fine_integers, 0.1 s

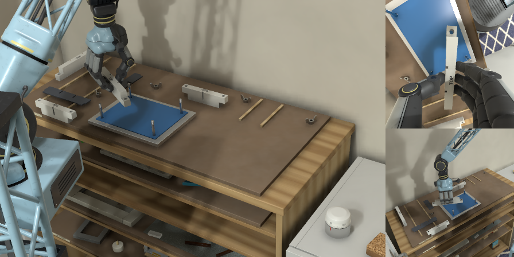R 683 18 126, -1 2 -100, -67 74 2, 15, tips 0 -20 175, 30 18 178, 0 18 178, -30 18 177. Camera -851 -687 1010, 80 25 -54, 25 -97 -6
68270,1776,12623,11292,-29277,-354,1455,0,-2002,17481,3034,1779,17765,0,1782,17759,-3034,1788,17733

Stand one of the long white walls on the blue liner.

63163,-1032,13308,15448,-27206,-443,15,0,-315,16783,3034,941,17443,0,877,17461,-3034,888,17431
